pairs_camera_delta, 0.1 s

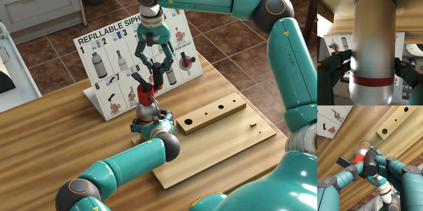R -6 -114 1202, 7 70 71, 97 12 -22, 19, tips 0 -18 145, 12 16 146, -12 19 146. L -25 39 1314, -20 -30 94, -96 23 -13, 64, tips 0 45 145, 12 -36 147, -12 -36 147. Base. Camera 1916, -6 -70 -71

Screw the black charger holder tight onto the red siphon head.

R: position x=+1 y=-1 z=+0 rotation rx=+1.8 ry=+20.8 rz=+20.9 grip=-15 thumb thumb_x=+0 thumb_y=+19 thumb_z=-8 index index_x=+0 index_y=-15 index_z=-6 middle middle_x=+0 middle_y=-16 middle_z=-6 | L: position x=+0 y=+0 z=+0 grip=-15 thumb thumb_x=+0 thumb_y=-38 thumb_z=-10 index index_x=+0 index_y=+31 index_z=-9 middle middle_x=+0 middle_y=+30 middle_z=-8 | base forward=+0 left=+0 turn_left=+0.0
